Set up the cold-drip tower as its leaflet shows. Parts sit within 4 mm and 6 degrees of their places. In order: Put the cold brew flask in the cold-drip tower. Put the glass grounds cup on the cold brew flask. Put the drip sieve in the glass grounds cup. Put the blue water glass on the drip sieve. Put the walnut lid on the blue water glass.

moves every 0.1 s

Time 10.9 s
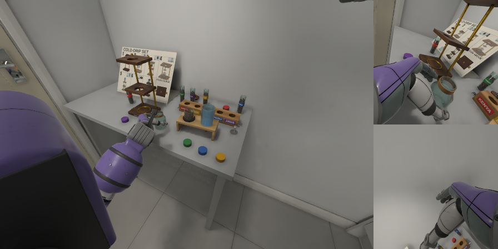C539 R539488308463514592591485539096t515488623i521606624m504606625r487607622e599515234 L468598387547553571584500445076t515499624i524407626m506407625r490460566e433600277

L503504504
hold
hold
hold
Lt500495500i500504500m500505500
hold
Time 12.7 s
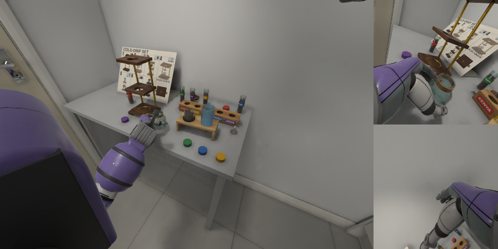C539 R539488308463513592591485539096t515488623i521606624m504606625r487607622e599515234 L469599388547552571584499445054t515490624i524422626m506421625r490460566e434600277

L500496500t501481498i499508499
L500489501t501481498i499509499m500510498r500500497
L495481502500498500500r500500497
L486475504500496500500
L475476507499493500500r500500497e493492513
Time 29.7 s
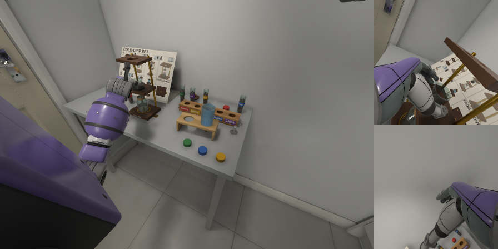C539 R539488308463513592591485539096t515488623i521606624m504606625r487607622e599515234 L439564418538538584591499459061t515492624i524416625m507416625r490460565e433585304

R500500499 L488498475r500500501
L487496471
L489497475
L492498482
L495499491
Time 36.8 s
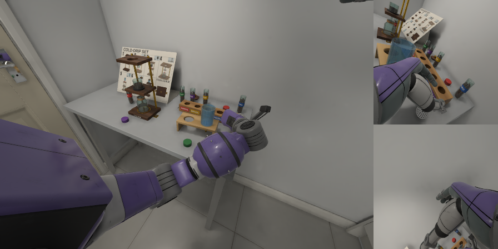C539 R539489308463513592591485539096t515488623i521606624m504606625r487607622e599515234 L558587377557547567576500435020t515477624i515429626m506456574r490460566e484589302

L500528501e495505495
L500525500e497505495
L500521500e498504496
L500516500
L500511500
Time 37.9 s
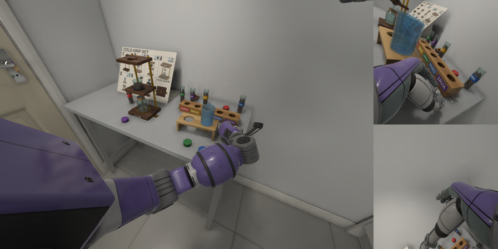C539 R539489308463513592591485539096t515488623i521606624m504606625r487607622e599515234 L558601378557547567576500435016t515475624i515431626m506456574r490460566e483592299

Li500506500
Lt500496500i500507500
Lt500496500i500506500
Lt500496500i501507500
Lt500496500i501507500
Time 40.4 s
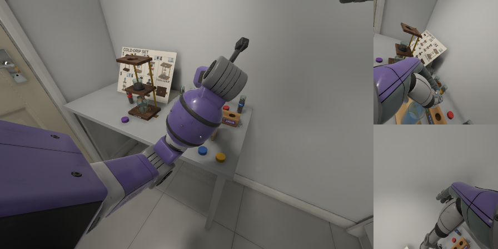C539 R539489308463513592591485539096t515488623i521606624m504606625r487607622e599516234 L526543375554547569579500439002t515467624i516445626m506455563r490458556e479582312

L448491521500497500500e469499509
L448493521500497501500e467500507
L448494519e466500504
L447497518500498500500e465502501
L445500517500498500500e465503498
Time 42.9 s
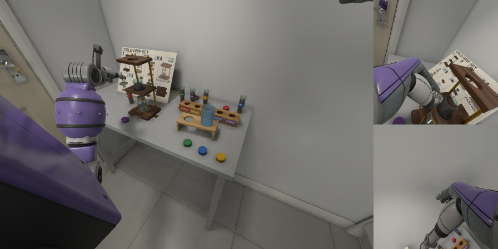C539 R539489308463513592591485539096t515488623i521606624m504606625r487607622e599516234 L431551406548547574584500445002t515467624i516445626m506455563r490457556e431585304

L514500525501500500500e504492513
L516500526e505490514
L517500525e507490515
L514499522
L510500516t503488497
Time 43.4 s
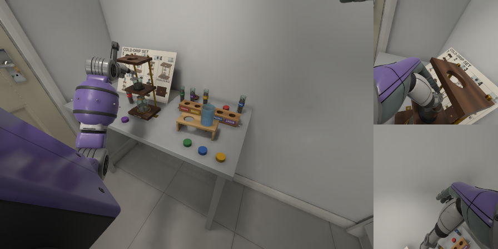C539 R539488308463513592591485539096t515488623i521606624m504606625r487607622e599515234 L439551418548547574584501445002t515467624i516445626m506455563r490457556e434580311

L507502511
L504506506
L502509503
L501511501
L500511500
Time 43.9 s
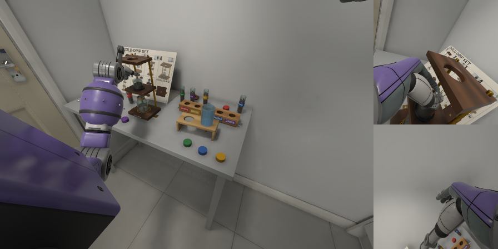C539 R539488308463513592591485539096t515488623i521606624m504606625r487607622e599515234 L441555421548547574584501445002t516467624i516445626m506455563r490457556e436580312

L500511499
L500508500
L500504500
hold
hold
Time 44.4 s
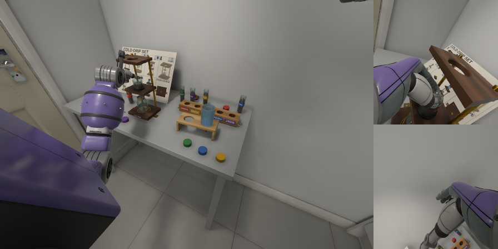C539 R539488308463513592591485539096t515488623i521606624m504606625r487607622e599515234 L441558421548547574584501445002t516467624i516445626m506455563r490457556e436582310

hold
Lt501494498i501506498
Lt501500500i500501500
Lt500501500i500499500
Lt500501500i500498500
Lt500502500i500498500
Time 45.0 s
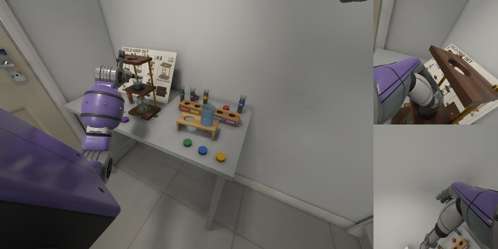C539 R539488308463513592591485539096t515488623i521606624m504606625r487607622e599515234 L441558421548547574584501445005t516469625i516443626m506455563r490457556e436581310

Lt500502500i499497500
Lt500508500i499489500m500502503r500501504
Lt499506500i499490499m500502505r500502506
Lt499503500m500501508r500503507
Lr500501505
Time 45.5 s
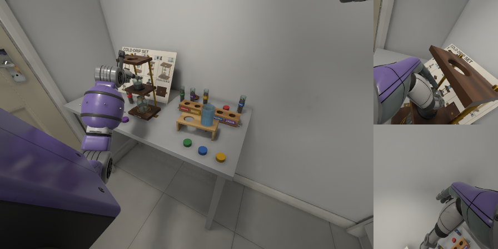C539 R539488308463513592591485539096t515488623i521606624m504606625r487607622e599515234 L441558421548547574584501445015t515475625i515432625m506457569r490460562e436581310

Lm500500504r500500504
Lt500499500m500500502r500500503
L497498496m500500502
L493496488m500500502
L488493480m500500502
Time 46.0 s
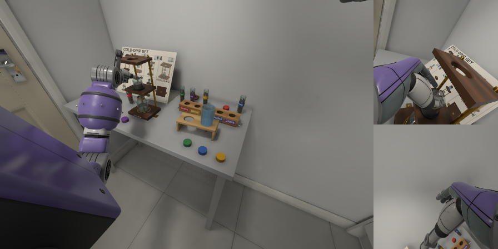C539 R539488308463513592591485539096t515488623i521606624m504606625r487607622e599515234 L439557417548547574584501445015t515474625i515432625m506457573r490460566e435582309

L483492474m500499502
L483492475
L486495480
L491498487
L496499494
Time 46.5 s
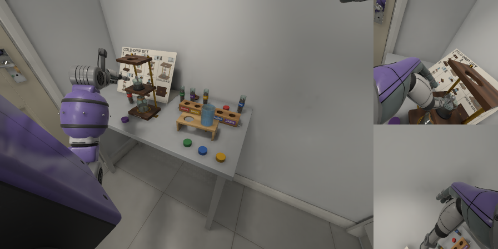C539 R539488308463513592591485539096t515488623i521606624m504606625r487607622e599515234 L432554407548546574584501446015t515474625i515432625m506456574r490460566e431585303

hold
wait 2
Lt500501500i500498501m500500501
Lt500509501i500489502m499499510
Lt500522502i503477502m498487534
Lt500532499i506470499m499458547
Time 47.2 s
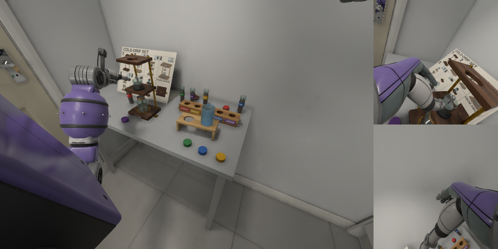C539 R539488308463513592591485539096t515488623i521606624m504606625r487607622e599515234 L432554407548547574584501445029t515483626i515420627m506456587r490460566e431585303

Lt500529497i506476497m500446539
Li506484497m502451518
Lm502473502
Lt500503499m501488499
hold
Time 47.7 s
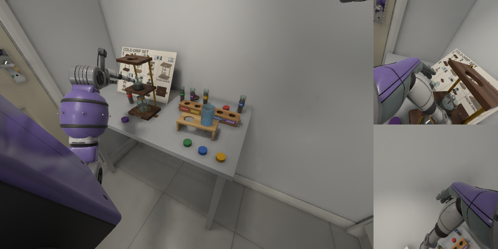C539 R539488308463513592591485539096t515488623i521606624m504606625r487607622e599515234 L432554407548547574584501445096t515511623i523394624m506396625r490460566e431585303

hold
hold
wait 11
L509501495500502500500t500496501i500504501m500502500e499502496
L520501490500504500500t500489501i500508501m500507500e500504494
L532502485499506501500i500508501m500512500
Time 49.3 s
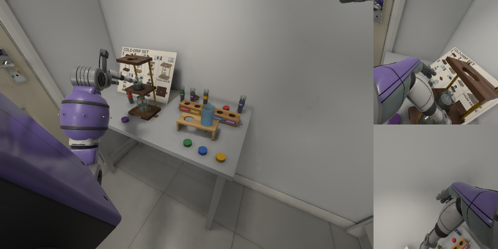C539 R539489308463513592591485539096t515488623i521606624m504606625r487607622e599515234 L436554405550547573582501443096t515508624i523398625m506396625r490460566e431586302

L541503481498507501500t500492501i500506500m500506500
L546504478498508501500i500505500m500505500
L548505476498509502500t500495501i500502500m500501500
L548506477498509502500t500491501i500503501m500504500r500499498
L548507479498508501500t500499500i500501500m500501500r500500501
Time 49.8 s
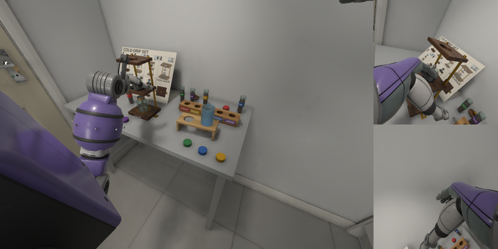C539 R539489308463513592591485539096t515488623i521606624m504606625r487607622e599515234 L460557393558551564574501432077t515497625i523405625m506405625r490460565e436591298

L549510480498508501500t500503499m500501500r500500501e511508494
L550512480499508501500t500505499e511507494
L550513480499508501500e512507495
L549511481498509501500e515506497
L551511481498510502500e517505499
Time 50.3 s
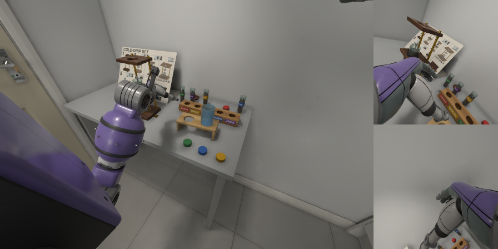C539 R539489308463513592591485539096t515488623i521606624m504606625r487607622e599515234 L487563382565553554563501422078t515500624i523406625m506406625r490460566e443595296

L549511482498509502500e517504499
L547511483498509501500e517504500
L542509485498508501500e516503500
L533507488499507501500e512502501
L522504492499505501500
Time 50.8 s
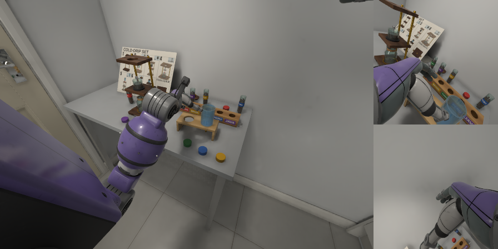C539 R539489308463513592591485539096t515488623i521606624m504606625r487607622e599515234 L509568373571557542551500414078t515500624i523406625m506406625r490460566e452597296

L510502496
hold
hold
hold
L505506502
L511513505
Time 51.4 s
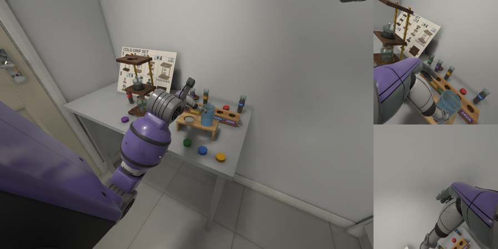C539 R539488308463513592591485539096t515488623i521606624m504606625r487607622e599515234 L513569373571557540550500413078t515500624i523406625m506406625r490460566e453597296

L516518508
L518519509
L517517509
L514515508
L511512506
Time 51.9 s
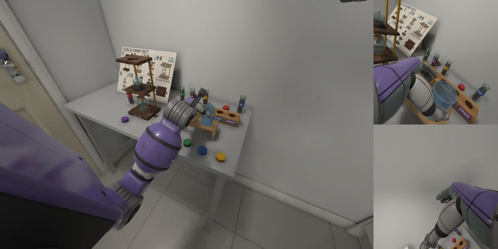C539 R539488308463514592591485539096t515488623i521606624m504606625r487607622e599515234 L521578377571558540549500413078t515500624i523406625m506406625r490460566e458598294

L507508504
L504504502
hold
hold
hold
Lt500493500i500505500m500505500
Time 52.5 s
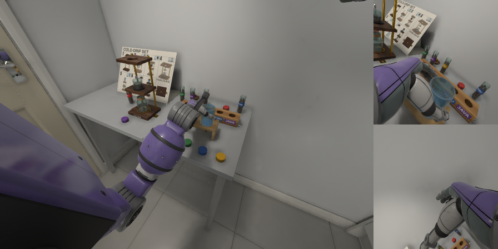C539 R539488308463513592591485539096t515488623i521606624m504606625r487607622e599515234 L523580378571557540550500413078t515500624i523407625m506406625r490460566e459599293

hold
Li500505500m500505500
Lt500494500i500505500m500505500
Lt500500501i500505500m500505500
Lt500501500i500505500m500505500
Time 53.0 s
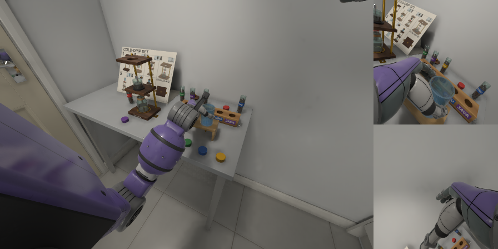C539 R539488308463513592591485539096t515488623i521606624m504606625r487607622e599515234 L523580378571557540550500413063t515493625i523415625m506415625r490460566e459599293

Li500505500m500505500
Li500505500m500505500
Li500505500m500505500
Li500505500m500505500
Li500505500m500505500
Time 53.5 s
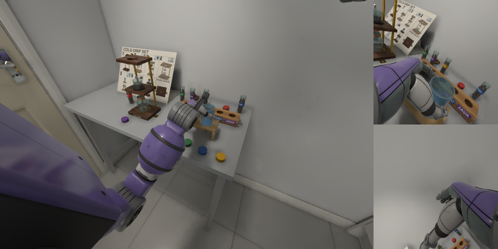C539 R539488308463513592591485539096t515488623i521606624m504606625r487607622e599515234 L523580378571557540550500413057t515494624i523423625m506422625r490460566e459599293

Li500505500m500505500
Li500505500m500505500
Lt500497500i501500500m500501500
Lt500489500i500502499m500502499r500500499
Lt501482499i500504499m500504498r500500497
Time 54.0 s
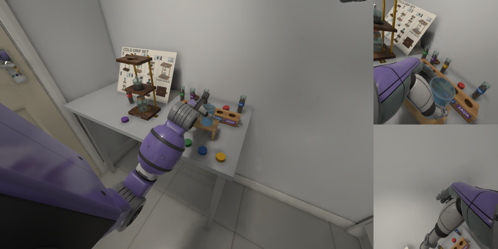C539 R539488308463513592591485539096t515488623i521606624m504606625r487607622e599515234 L523580378571557540549500413053t515493624i524425625m506425625r490460566e459599293

Lt501479499i499508499m500507498
Lt501482499m500508498r500500497
L500494500t501481499i499511499m500511498r500500497
L500485500i499511498r500500497
L500475501r500500497e504492514
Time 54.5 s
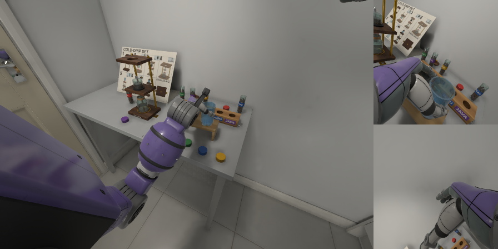C539 R539488308463513592591485539096t515488623i521606624m504606625r487607622e599515234 L523576378571557540550500413051t515492624i524426625m507425625r490460561e460598295

L500468500e506489518
L497464501t502479498i499508498m499509497r500499497e509487520
L494462502500499500500e509485522
L485461506500496500500
L473462511500494500500i499509499r500499498
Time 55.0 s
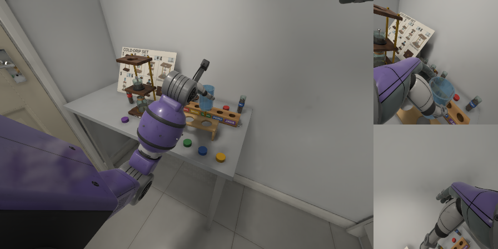C539 R539489308463513592591485539096t515488623i521606624m504606625r487607622e599516234 L519557380570557543553500415051t515492624i524426625m506426625r490459558e464591306

L464461514500493500500
L461462515500492500500
L461463515500492500500
L462464515500492500500e491475523
L461464515500491500500e489473523
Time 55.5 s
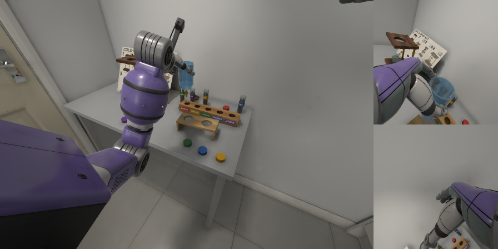C539 R539489308463513592591485539096t515488623i521606624m504606625r487607622e599515234 L498537388563557552564500423051t515492624i524426626m506425625r490458556e461579318

L460464514500491501500
L460464513500491501500
L460465513500491500500
L459466513500490500500
L459466512500490500500
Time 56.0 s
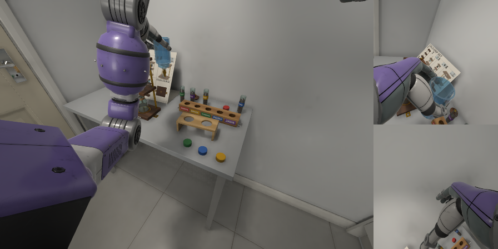C539 R539488308463513592591485539096t515488623i521606624m504606625r487607622e599515234 L476519396553558562576500435051t515492624i524426626m506425625r490458556e456564328

L458465513500490500500
L459467513500491500500
L456470514500489500500
L455477514500487500500e481475504
L454485515500486501500
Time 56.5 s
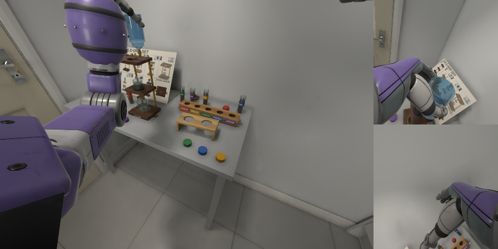C539 R539489308463513592591485539096t515488623i521606624m504606625r487607622e599515234 L453504403539559571588499452051t515492624i524426626m506425625r490458556e448548333

L455493516500485501500
L462498515500486500500
L474500511501490500500
L485501506501494500500
L494500502
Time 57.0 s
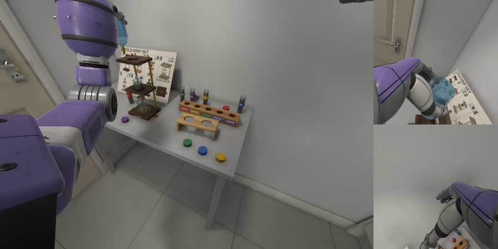C539 R539489308463514592591485539096t515488623i521606624m504606625r487607622e599515234 L437503410526559577595499468051t515492624i524426626m506425625r490458556e443544333

R500500500 L499500500
hold
hold
L503505508
L505511516500499500500
L508512523
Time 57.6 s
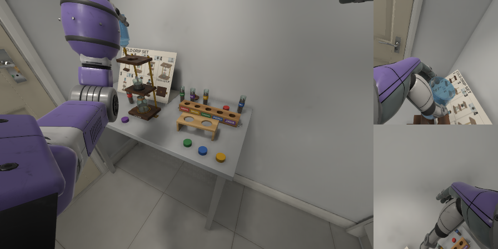C539 R539489308463513592591485539096t515488623i521606624m504606625r487607622e599516234 L438506413525559577595499469051t515492624i524426626m506425625r490458556e444544333

L508511525
L506516518
L503522508
L501525502
L500523500
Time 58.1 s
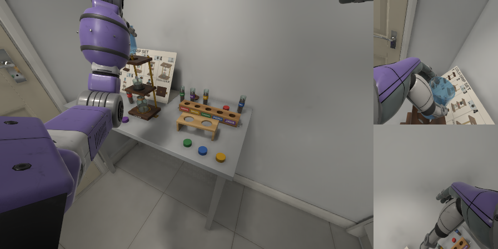C539 R539489308463514592591485539096t515488623i521606624m504606625r487607622e599515234 L440515420525559577595499469051t515492624i524426626m506425625r490458556e446549332

L500519500e493515494
L500515500
L499512499
L500510500
L500507500t501480498m501508498r500499500
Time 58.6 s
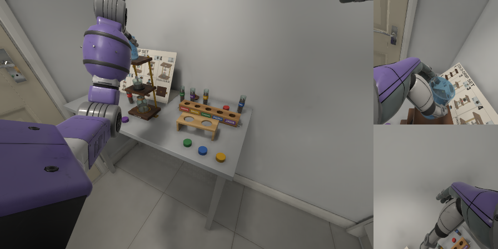C539 R539489308463513592591485539096t515488623i521606624m504606625r487607622e599515234 L440523420525558577595499469051t515492624i524426626m506425625r490458556e444555329

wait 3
Lt500490500i499505499m500504499
Lt500501500i499500500m499500500
Li500499500m500499500
Lt500501500i500498500m500498500
Lt500501500i500498500m500498500
Lt500502500i500497500m500497500
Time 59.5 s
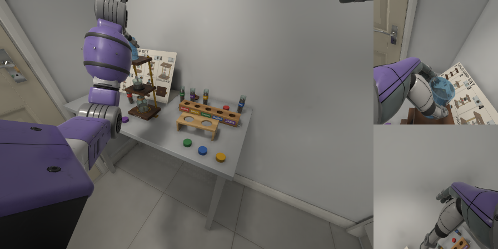C539 R539489308463513592591485539096t515488623i521606624m504606625r487607622e599515234 L440524420525559577595499469056t515495624i523423626m507423625r490457556e444556329

Lt500507500i500488500m500488500r500502504
Lt500507500i500486500m500487500r500502506
Lt500504500r500503507
Lt500499500r500501506
L499500496t500496500
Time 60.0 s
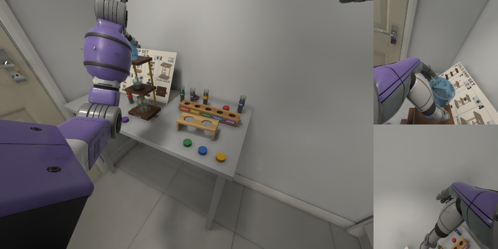C539 R539489308463513592591485539096t515488623i521606624m504606625r487607622e599515234 L440524420525559577595499469075t515500624i524409626m507410625r490460564e444556329

L496499487
L493498478r500500501
L490497471
L495498467499503500500
L506502464498508501500
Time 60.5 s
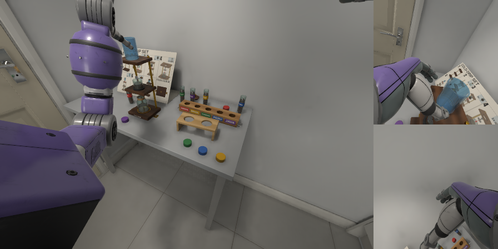C539 R539489308463513592591485539096t515488623i521606624m504606625r487607622e599515234 L438523407527559576594499467073t515497624i523409626m507409625r490460566e440561326

L519507467498512502500
L530511471497516502500
L537511477497518502500e504512494
L542510482497518503500
L546507486497518503500
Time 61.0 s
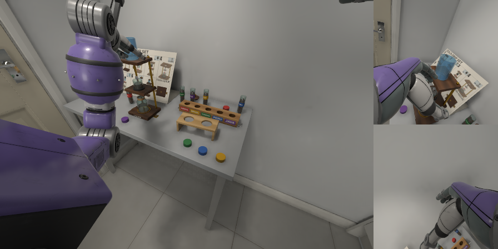C539 R539489308463513592591485539096t515488623i521606624m504606625r487607622e599516234 L456528393545563563581502441073t515497624i523409626m507409625r490460566e442569323

L550506490496519502500
L551505492497519502500
L551504492497519502500
L551504492497518502500
L551506492497518502500
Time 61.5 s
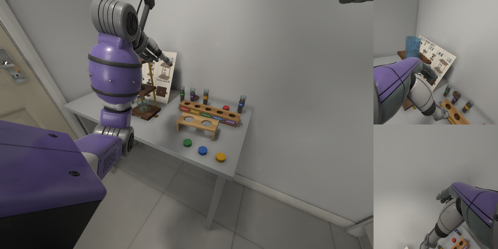C539 R539489308463513592591485539096t515488623i521606624m504606625r487607622e599516234 L483531388559568542557501418073t515497624i524409626m507409625r490460566e451569325

L549508493498516502500
L544510494499513501500
L537511495499510501500
L526509496499507501500
L514505498
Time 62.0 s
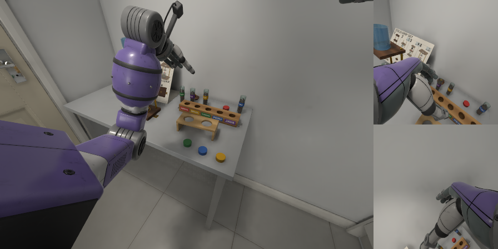C539 R539489308463513592591485539096t515488623i521606624m504606625r487607622e599515234 L502536384564571529541500409073t515497624i523409626m507409625r490460566e459570324

hold
hold
hold
B503501499
B513505496
B526510491
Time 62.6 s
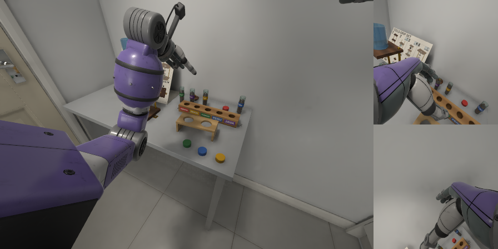C539 R539488308463513592591485539096t515488623i521606624m504606625r487607622e600516235 L503536384565571529540500409073t515497624i523409626m507409625r490460566e460571325

B540516487
L502503504499501500500 B549519484
B556522482
B558522481
B554520482
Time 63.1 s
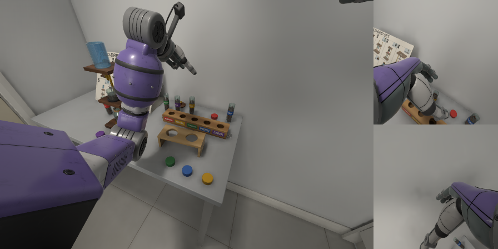C539 R539489308463514592591485539096t515488623i521606624m504606625r487607622e599515234 L503536384565571528540500408073t515497624i523409626m507409625r490460566e460570324

B547518484
B538515487
B525510492
hold
hold
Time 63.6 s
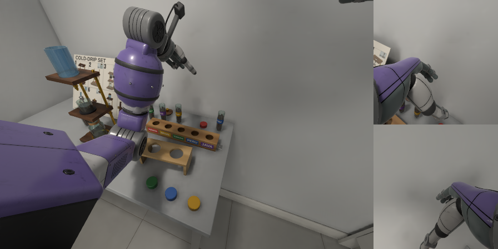C539 R539489308463514592591486539096t515488623i521606624m504606625r487607622e599515233 L503537384565571528540499408073t515497624i523409626m507409625r490460566e459570323

hold
hold
hold
hold
hold
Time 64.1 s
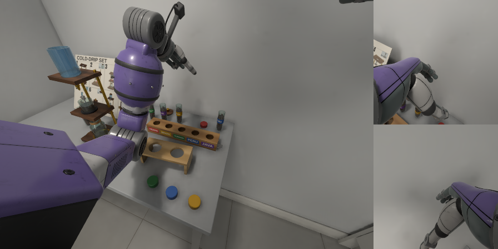C539 R539489308463514592591485539096t515488623i521606624m504606625r487607622e599516234 L503536384565571528540500408073t515497624i523409626m507409625r490460566e460570324

hold
hold
hold
Lt500501500i499498500m499504499
Lt500506500i497493500m498519492
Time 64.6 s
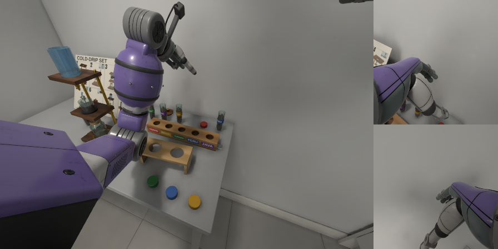C539 R539489308463513592591485539096t515488623i521606624m504606625r487607622e599516234 L503536384565571528540500408073t515497624i523409626m506410625r490460566e460571324

Lt500511499i494489499m499540473
Lt500513499i493488498m500541458
Li497492499m498526461
Lt500505499m500509478
Li497499500m501502490
